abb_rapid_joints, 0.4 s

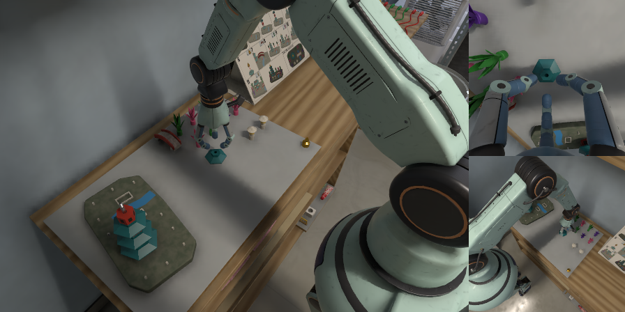R joints 12 49 95 2 32 -144, 520 -108 838, 0 1 -100, -65 76 1, 36, tips 0 -26 147, 22 13 147, -22 13 147. Torso joints 322. Base. Camera 73 374 1516, 40 -52 -75, -79 -61 0
MoveAbsJ [11.6,49.5,95.0,2.0,32.0,-144.1], vmax, fine, tool0;
g_MoveTo 35.7;
Set_thumb [0.0,-26.1,147.1];
Set_index [22.0,12.9,146.5];
Set_middle [-22.5,12.9,146.9];
Set_torso [321.6];
Set_base [0.0,0.0,0.0];

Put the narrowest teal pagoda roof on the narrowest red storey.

MoveAbsJ [11.5,49.7,95.2,1.5,31.1,-143.5], vmax, fine, tool0;
g_MoveTo 36.0;
Set_index [22.3,13.2,146.6];
Set_middle [-22.8,13.0,147.0];
Set_base [-0.1,0.0,0.0];
